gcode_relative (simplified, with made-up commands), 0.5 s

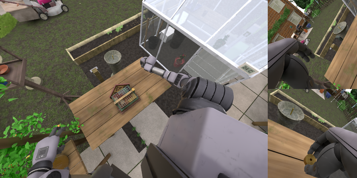R 403 -620 125, 0 -1 -100, 80 -60 0, 22, tips 14 27 124, 22 65 126, 5 64 125, -12 42 57, -27 39 52. L 480 200 422, 34 -2 -94, -63 74 -24, 72, tips 15 -4 124, 24 -90 126, 5 -90 125, -11 -40 66, -27 -38 59. Base. Head -60 69. Camera 188 -49 954, 18 -31 -93, -87 -50 0

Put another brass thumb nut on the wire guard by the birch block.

T1 G91 G1 X0.2 Y-0.1 Z9.1 A0.0 B0.0 C0.0 S7.5
T1 M100 (index) 0.0 -1.2 -0.8
T1 M100 (ring) -0.1 1.0 -1.1
T2 G91 G1 X0.0 Y0.0 Z0.0 A0.0 B0.0 C0.0 S71.6
